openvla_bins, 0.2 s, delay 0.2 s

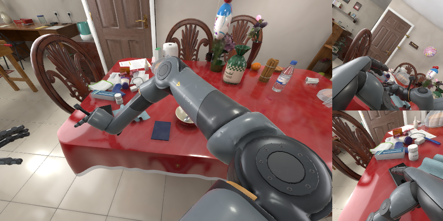R -401 51 712, -77 44 46, 19 -52 83, 96, tips 35 -15 121, 32 133 107, 6 148 107, -13 38 59. L -479 111 448, 87 -18 47, 43 75 -51, 96, tips 17 13 122, 29 -106 123, 6 -107 125, -18 -107 121. Head -38 42. Camera 566, 0 -74 -67

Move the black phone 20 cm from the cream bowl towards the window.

128 130 130 128 128 128 255 128 128 128 128 128 128 128 128 128 128 128 128 128 128 128 128 128 128 255 128 128 128 128 128 128 128 128 128 128 128 128 128 128
